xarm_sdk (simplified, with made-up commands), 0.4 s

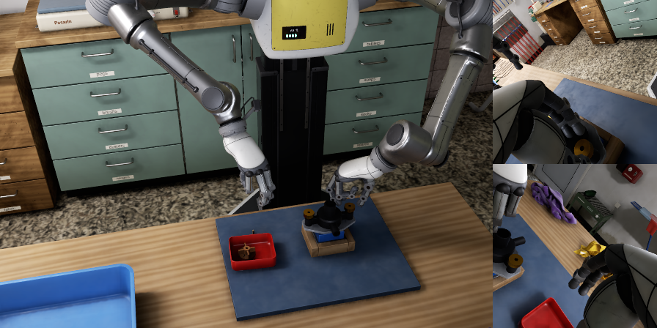R 592 -230 198, 0 0 -100, 92 39 0, 59, tips 12 13 134, 26 88 135, 7 89 135, -11 43 71. L 601 4 145, -1 1 -100, 42 91 0, 30, tips 15 -29 135, 25 -71 135, 8 -79 138, -11 -43 71. Base. Camera 1642 -366 1061, -80 9 -59, 13 99 -3
right.set_servo_cartesian([591.6, -229.7, 198.4, 179.9, -0.2, 112.7])
right.set_gripper_position(486)
right.move_thumb(12.5, 13.4, 133.8)
right.move_index(25.7, 88.4, 135.3)
right.move_middle(6.9, 89.2, 135.3)
right.move_ring(-10.8, 43.3, 71.0)
left.set_servo_cartesian([600.8, 4.2, 145.2, 179.9, -0.5, 155.3])
left.set_gripper_position(245)
left.move_thumb(14.9, -28.8, 134.6)
left.move_index(25.3, -70.6, 134.6)
left.move_middle(7.7, -79.1, 137.8)
left.move_ring(-10.7, -43.1, 71.5)
base.move(0.0, 0.0, 0.0)

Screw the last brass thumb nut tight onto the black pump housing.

right.set_servo_cartesian([590.9, -228.8, 199.1, 179.8, -0.2, 112.7])
right.set_gripper_position(487)
right.move_thumb(12.1, 13.3, 133.8)
right.move_index(25.7, 88.5, 135.1)
right.move_middle(6.9, 89.1, 135.3)
right.move_ring(-10.8, 43.3, 71.1)
left.set_servo_cartesian([600.3, 3.3, 152.2, 179.6, -0.3, 201.6])
left.set_gripper_position(300)
left.move_thumb(14.9, -26.8, 134.6)
left.move_index(25.3, -74.6, 135.6)
left.move_middle(6.2, -84.8, 136.0)
base.move(0.1, -0.1, 0.0)
